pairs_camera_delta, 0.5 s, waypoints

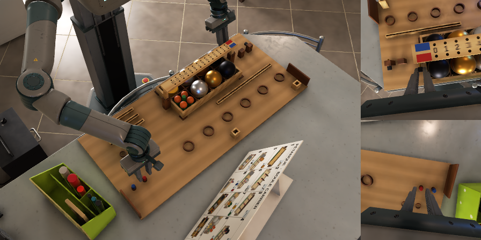R -130 195 1312, 0 52 85, -76 55 -34, 30. L 191 -317 1618, 18 69 70, -77 54 -34, 14. Base. Camera 2181, 0 -53 -85

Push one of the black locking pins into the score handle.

R: position x=+0 y=+0 z=+0 rotation rx=+0.0 ry=+0.0 rz=+0.0 | L: position x=+8 y=+8 z=-5 rotation rx=-0.1 ry=+0.0 rz=+0.0 grip=-14 | base forward=+0 left=+0 turn_left=+0.0
